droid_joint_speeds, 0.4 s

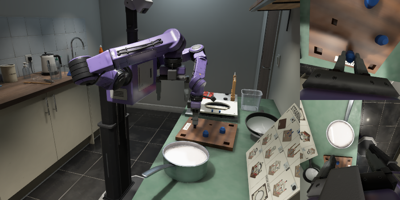R joints 154 72 50 113 66 131 -117, 410 -345 303, 0 0 -100, -96 -29 0, 94. L joints 105 15 66 101 -56 -81 -67, 428 -7 64, 0 0 -100, 16 -99 0, 28. Torso joints 765. Base. Camera 684 -1131 578, -40 86 -32, 91 42 -2

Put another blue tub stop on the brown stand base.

[0.00, -0.01, 0.00, 0.00, 0.00, 0.00, 0.01, 0.00, -0.03, -0.01, -0.02, -0.01, -0.04, 0.03, -0.01, 1.00, 0.000, 0.000, 0.000, 0.000]
